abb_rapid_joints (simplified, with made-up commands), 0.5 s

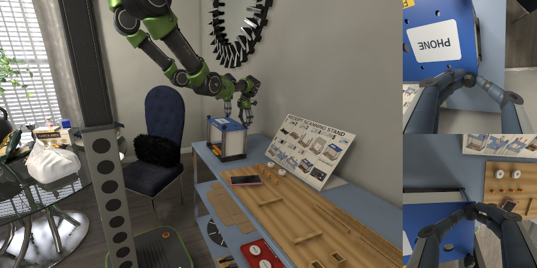R joints -16 37 55 28 -83 107, 657 -24 233, -2 -18 -98, -4 -98 18, 18, tips 0 -17 145, 12 19 146, -12 19 146. L joints -2 37 54 -27 -82 -107, 693 224 233, -7 -18 -98, 35 92 -20, 19, tips 0 19 145, 12 -16 146, -12 -18 147. Torso joints 831. Base. Camera -84 -915 582, 42 84 -34, 89 -45 -2
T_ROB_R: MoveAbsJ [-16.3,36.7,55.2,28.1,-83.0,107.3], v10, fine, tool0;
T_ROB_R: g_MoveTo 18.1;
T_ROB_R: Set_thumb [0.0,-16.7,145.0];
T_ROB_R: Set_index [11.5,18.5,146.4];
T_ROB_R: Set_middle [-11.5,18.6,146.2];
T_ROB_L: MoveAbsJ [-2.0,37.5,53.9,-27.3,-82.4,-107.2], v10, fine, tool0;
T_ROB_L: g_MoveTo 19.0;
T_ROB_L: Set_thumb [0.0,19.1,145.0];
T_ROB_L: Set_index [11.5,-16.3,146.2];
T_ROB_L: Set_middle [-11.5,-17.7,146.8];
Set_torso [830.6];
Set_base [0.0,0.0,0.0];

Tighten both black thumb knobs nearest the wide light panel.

T_ROB_R: MoveAbsJ [-17.2,33.3,61.0,17.1,-69.2,145.0], v100, fine, tool0;
T_ROB_R: g_MoveTo 3.4;
T_ROB_R: Set_thumb [0.0,-9.0,142.4];
T_ROB_R: Set_index [11.5,12.6,144.6];
T_ROB_R: Set_middle [-11.5,12.7,144.6];
T_ROB_L: MoveAbsJ [-1.1,34.8,58.7,-16.1,-69.0,-145.3], v100, fine, tool0;
T_ROB_L: g_MoveTo 4.0;
T_ROB_L: Set_thumb [0.0,11.5,142.8];
T_ROB_L: Set_index [11.5,-11.5,144.5];
T_ROB_L: Set_middle [-11.5,-10.5,144.7];
